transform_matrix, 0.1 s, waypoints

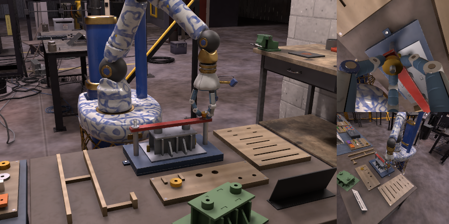R 392 256 969, 0 0 -100, 49 -87 0, 28, tips 0 -23 146, 19 12 146, -18 12 146. Base. Camera 1465 -282 1388, -89 33 -33, 35 94 0
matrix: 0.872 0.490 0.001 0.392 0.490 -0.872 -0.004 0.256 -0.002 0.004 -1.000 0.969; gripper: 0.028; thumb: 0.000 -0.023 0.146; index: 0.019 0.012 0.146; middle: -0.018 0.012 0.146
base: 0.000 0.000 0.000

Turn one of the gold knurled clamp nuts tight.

matrix: 0.929 0.370 0.005 0.391 0.370 -0.929 -0.004 0.257 0.003 0.005 -1.000 0.970; gripper: 0.014; thumb: 0.000 0.003 0.132; index: -0.014 -0.008 0.122; middle: 0.014 -0.007 0.122
